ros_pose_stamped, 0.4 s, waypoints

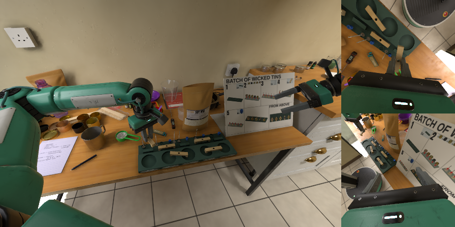R 697 -264 233, 3 77 -64, 100 -4 0, 100. L 453 227 120, 0 0 -100, -85 53 0, 15. Base. Head 18 38. Camera 137 26 528, 75 24 -62, 31 -95 0
right_pose: {position: {x: 0.6970, y: -0.2639, z: 0.2333}, orientation: {x: -0.654, y: -0.626, z: -0.305, w: 0.295}}
right_gripper: {position: 0.1000}
left_pose: {position: {x: 0.4533, y: 0.2268, z: 0.1199}, orientation: {x: 0.487, y: -0.874, z: -0.001, w: 0.001}}
left_gripper: {position: 0.0152}
base: {forward: 0.0000, left: 0.0000, turn_left: 0.000}
head: {pan: 0.313, tilt: 0.662}

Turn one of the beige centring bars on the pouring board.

right_pose: {position: {x: 0.6970, y: -0.2639, z: 0.2330}, orientation: {x: -0.654, y: -0.626, z: -0.306, w: 0.295}}
left_pose: {position: {x: 0.4555, y: 0.2302, z: 0.1200}, orientation: {x: 0.612, y: -0.791, z: 0.000, w: -0.002}}
left_gripper: {position: 0.0000}
head: {pan: 0.311, tilt: 0.663}
